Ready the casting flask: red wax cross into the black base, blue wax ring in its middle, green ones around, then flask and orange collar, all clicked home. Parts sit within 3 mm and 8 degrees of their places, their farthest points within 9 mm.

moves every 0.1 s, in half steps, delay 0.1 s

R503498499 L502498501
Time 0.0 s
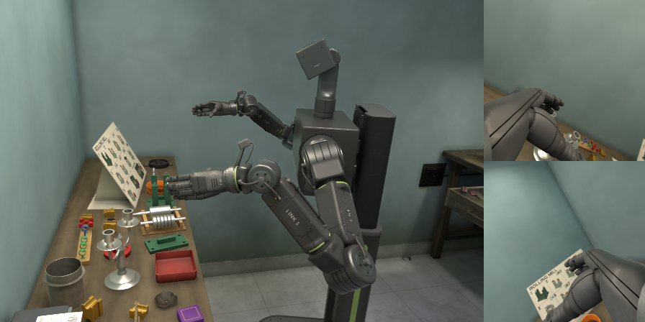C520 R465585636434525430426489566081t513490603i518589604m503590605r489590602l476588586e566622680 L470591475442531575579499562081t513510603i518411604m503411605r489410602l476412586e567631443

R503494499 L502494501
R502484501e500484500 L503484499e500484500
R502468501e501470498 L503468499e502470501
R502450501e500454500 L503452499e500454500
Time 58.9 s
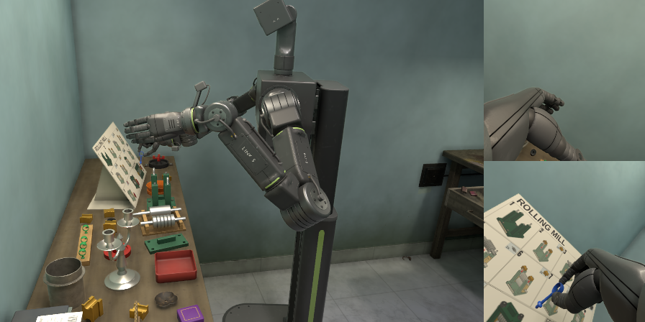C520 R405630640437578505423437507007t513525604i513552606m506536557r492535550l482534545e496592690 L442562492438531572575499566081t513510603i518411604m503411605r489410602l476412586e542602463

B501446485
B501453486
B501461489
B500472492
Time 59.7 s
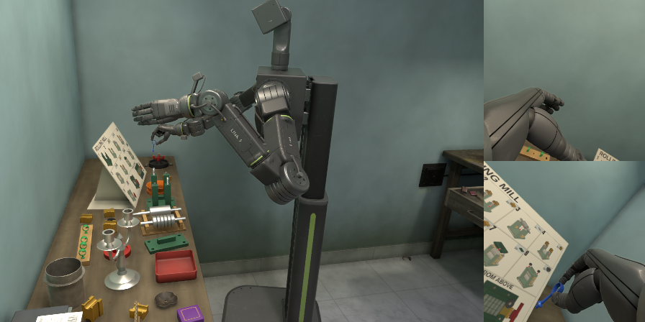C520 R408630678438578508423437511007t513525604i513552606m506536557r492535550l482534545e504592725 L438561528442531575579499562081t513510603i518411604m503411605r489410602l476412586e535602496

hold
hold
R501500507
R502502512
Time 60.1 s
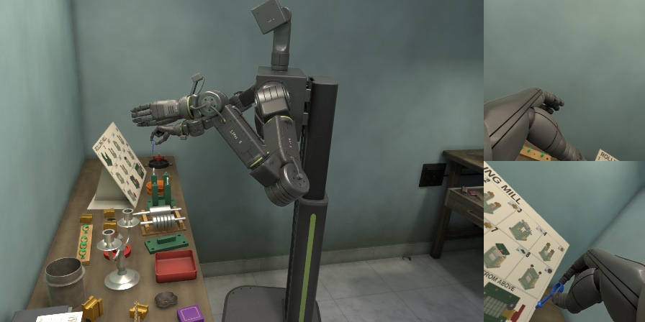C520 R408630677438578508423437511007t513525604i513552606m506536557r492535550l482534545e503592725 L438561527442531575579499561081t513510603i518411604m503411605r489410602l476412586e535602496

R501506524
R500514548503502497500
R498520573509504495500
R495524595512506492500
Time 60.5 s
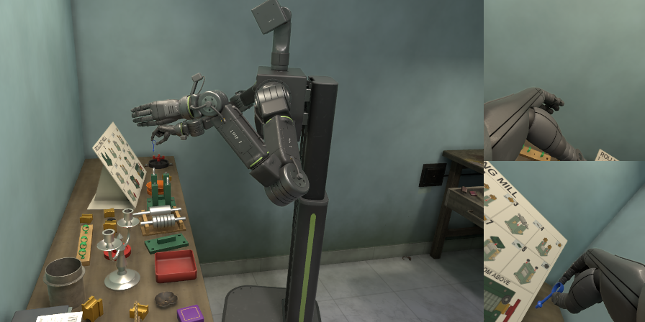C520 R408631682438578510423438511007t513525604i513552606m506536557r492535550l482534545e505591726 L438562527442531575579499561081t513510603i518411604m503411605r489410602l476412586e535602496

R495524611513506490500
R494520617513508490500e519470521
R493518614513508490500e514470519
R496522598510506491500
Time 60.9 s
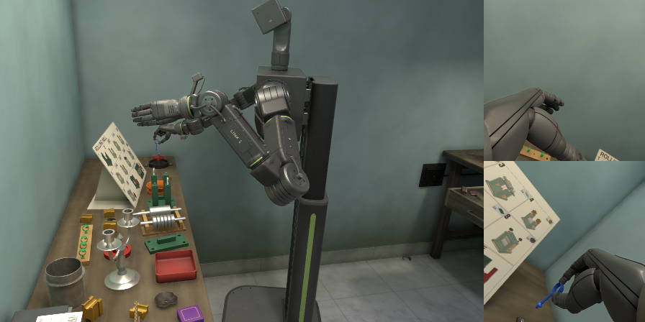C520 R407636702443580518419441509007t513525604i513552606m506536557r492535550l482534545e509587730 L438561527442531575579499561081t513510603i518411604m503411605r489410602l476412586e535602496

R496530576508504492500
R499534545t502506499i501494498
R500532520
R502522505
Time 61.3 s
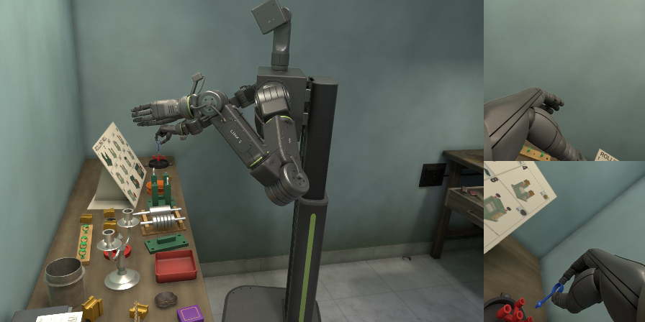C520 R406641714447582523417445509007t514525604i513552605m506536557r492535550l482534545e510585731 L438561527442531575579499562081t513510603i518411604m503411605r489410602l476412586e534602496

hold
Rt500506499
R503498499
hold
